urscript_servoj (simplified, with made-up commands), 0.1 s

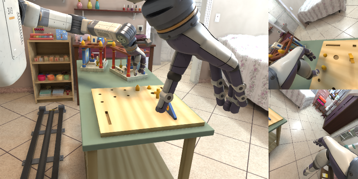R joints 5 110 -2 116 -89 51 -149, 484 -419 286, 0 0 -100, 100 0 0, 96, tips 15 -12 123, 21 106 124, 4 106 125, -13 107 122, -28 104 102. L joints 73 47 -80 102 41 -95 97, 596 275 119, 0 0 -100, -71 -70 0, 40, tips 15 -19 125, 24 -74 126, 7 -74 126, -10 -40 66, -21 -39 59. Torso joints 671. Base. Camera 294 -704 439, 26 89 -38, 96 -26 5
right: servoj([0.0867, 1.9223, -0.0410, 2.0237, -1.5487, 0.8854, -2.6016])
right: rq_move(0)
right: set_thumb([0.015, -0.012, 0.123])
right: set_index([0.021, 0.106, 0.124])
right: set_middle([0.004, 0.106, 0.125])
right: set_ring([-0.013, 0.107, 0.122])
right: set_little([-0.028, 0.104, 0.102])
left: servoj([1.2674, 0.8175, -1.3997, 1.7754, 0.7181, -1.6540, 1.6963])
left: rq_move(149)
left: set_thumb([0.015, -0.019, 0.125])
left: set_index([0.024, -0.074, 0.126])
left: set_middle([0.007, -0.074, 0.126])
left: set_ring([-0.010, -0.040, 0.066])
left: set_little([-0.021, -0.039, 0.059])
set_torso([0.671])
set_base([0.000, 0.000, 0.0000])

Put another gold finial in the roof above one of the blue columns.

right: servoj([0.0887, 1.9213, -0.0425, 2.0237, -1.5486, 0.8855, -2.6023])
left: servoj([1.2051, 0.7948, -1.4180, 1.7425, 0.6632, -1.6034, 1.7272])
left: rq_move(148)
left: set_index([0.024, -0.075, 0.126])
set_base([0.000, 0.000, -0.0001])
